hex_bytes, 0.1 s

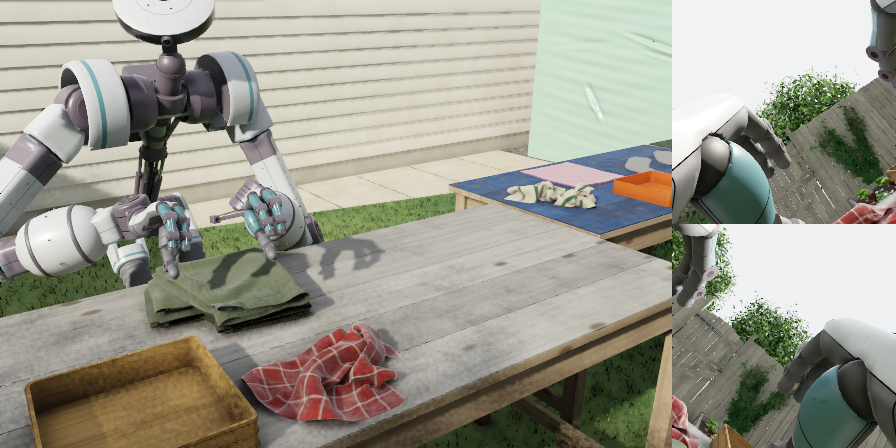R -312 430 1056, 36 49 -79, 36 -86 -36, 57, tips 22 19 153, 30 96 154, 5 96 154. L -137 428 1131, 35 50 -80, -13 87 48, 57, tips 21 -19 153, 30 -96 155, 6 -97 154. Base. Camera 1383, -1 33 94, 100 2 0

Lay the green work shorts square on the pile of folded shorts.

80080080080080080085F80080080080080080080080080080080080080080080085F8008008008008008008008008008167FE802
